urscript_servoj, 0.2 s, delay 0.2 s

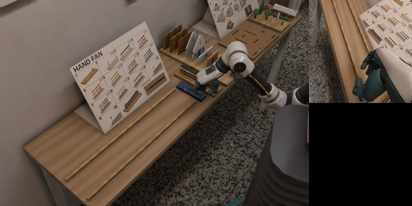R joints 9 10 129 22 -98 -10, 433 -217 880, 0 0 -100, 92 38 0, 11, tips 17 28 107, 17 66 108, 7 43 74, -10 41 66, -21 39 59. Torso joints 324. Base. Camera 306 805 1866, 22 -66 -72, -95 -32 0
servoj([0.1638, 0.1714, 2.2466, 0.3827, -1.7139, -0.1771])
rq_move(225)
set_thumb([0.017, 0.028, 0.107])
set_index([0.017, 0.066, 0.108])
set_middle([0.007, 0.043, 0.074])
set_ring([-0.010, 0.041, 0.066])
set_little([-0.021, 0.039, 0.059])
set_torso([0.324])
set_base([0.000, 0.000, 0.0000])

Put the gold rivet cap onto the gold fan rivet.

rq_move(224)
set_index([0.017, 0.066, 0.107])
set_base([-0.052, -0.043, 0.0469])
